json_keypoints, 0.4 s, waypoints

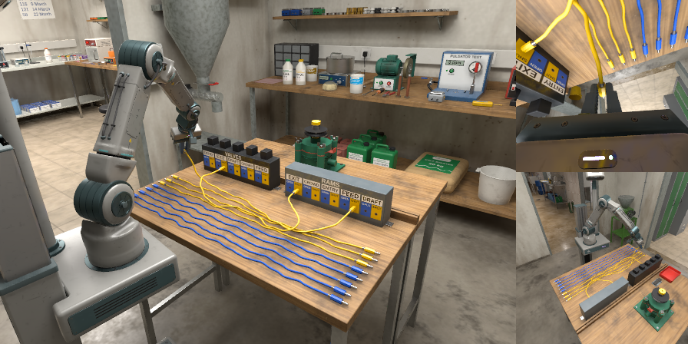R 512 364 160, 11 49 -87, -97 23 1, 12. Base. Camera -186 -860 664, 61 68 -41, 73 -68 -4
{"arm": {"points": [499.0, 305.1, 263.7, 527.8, 359.8, 159.6, 496.3, 367.3, 159.8]}, "base": [0.0, 0.0, 0.000]}

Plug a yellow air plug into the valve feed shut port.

{"arm": {"points": [446.6, 232.5, 305.2, 490.6, 272.9, 200.6, 474.8, 285.6, 200.8]}, "base": [-0.1, 0.0, 0.000]}
